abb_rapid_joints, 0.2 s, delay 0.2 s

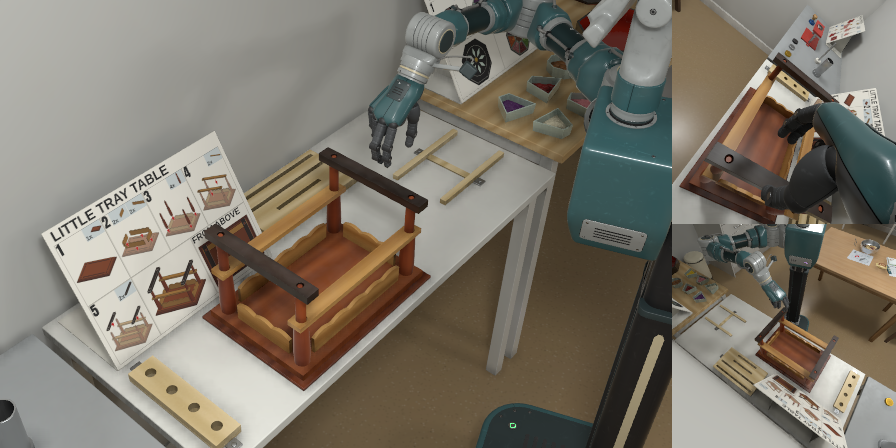R joints 91 49 -78 118 98 -63 0, 447 -20 319, -1 2 -100, 35 94 1, 60, tips 15 9 124, 24 85 126, 6 84 125, -10 40 66, -21 39 59. Torso joints 700. Base. Camera 83 1264 1308, 27 -70 -66, -93 -36 1
MoveAbsJ [91.4,49.3,-78.1,118.1,97.8,-63.4,0.2], vmax, fine, tool0;
g_MoveTo 60.5;
Set_thumb [14.9,9.1,124.1];
Set_index [23.7,84.7,125.6];
Set_middle [6.4,84.4,125.4];
Set_ring [-9.5,40.1,66.2];
Set_little [-21.0,38.9,59.5];
Set_torso [700.0];
Set_base [0.0,0.0,0.0];

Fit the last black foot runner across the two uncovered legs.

MoveAbsJ [93.2,49.3,-76.9,123.3,97.4,-64.3,6.5], vmax, fine, tool0;
Set_thumb [15.0,8.9,124.1];
Set_index [24.0,84.4,124.8];
Set_middle [6.0,84.2,124.7];
Set_ring [-9.5,40.1,66.3];
Set_little [-20.9,39.0,60.1];
Set_base [0.0,0.1,0.0];
